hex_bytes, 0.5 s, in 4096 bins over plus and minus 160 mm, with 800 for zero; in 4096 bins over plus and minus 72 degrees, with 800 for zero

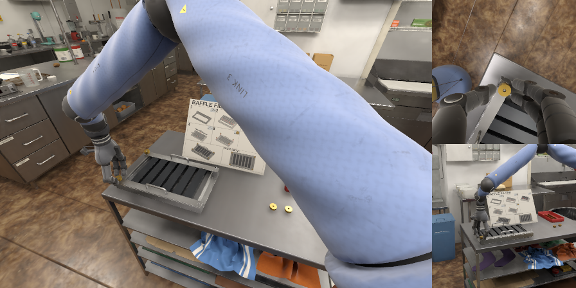R -410 569 560, 0 100 0, -8 0 100, 30, tips 0 -27 176, 15 26 178, -15 25 178. Head -9 35. Camera 633, 0 58 81, 100 0 0

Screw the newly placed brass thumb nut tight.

805805806804800826E178008028028007B08018007A1800800800
